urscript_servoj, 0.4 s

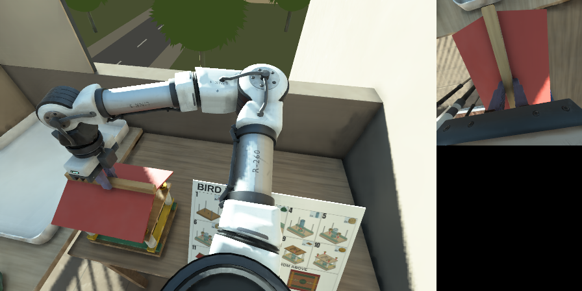R joints 13 105 -85 117 -72 86 20, 517 315 264, -4 0 -100, 99 -10 -4, 17. Torso joints 660. Base. Camera 249 7 711, 68 6 -73, 9 -100 0
servoj([0.2237, 1.8361, -1.4922, 2.0504, -1.2615, 1.5024, 0.3559])
rq_move(215)
set_torso([0.660])
set_base([0.000, 0.000, 0.0000])

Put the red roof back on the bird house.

servoj([0.2108, 1.8558, -1.4998, 2.0785, -1.2935, 1.4932, 0.3959])
rq_move(255)
set_base([0.000, 0.000, 0.0002])
